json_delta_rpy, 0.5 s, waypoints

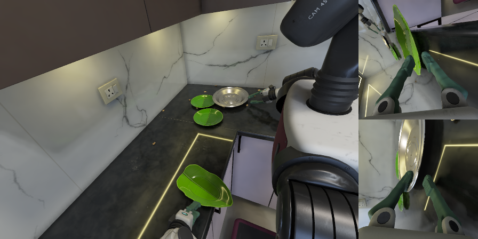R 237 -686 41, 89 -16 -43, -43 8 -90, 24. L 318 135 45, 1 -82 -57, -1 57 -82, 18. Camera 163 363 642, 45 -68 -58, -88 -45 -15

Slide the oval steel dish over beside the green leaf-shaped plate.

{"right": {"position": {"x": 44.4, "y": -8.0, "z": -7.8}, "rotation": {"roll": -0.1, "pitch": 0.2, "yaw": 0.3}}, "left": {"position": {"x": 0.0, "y": 0.3, "z": 0.5}}}
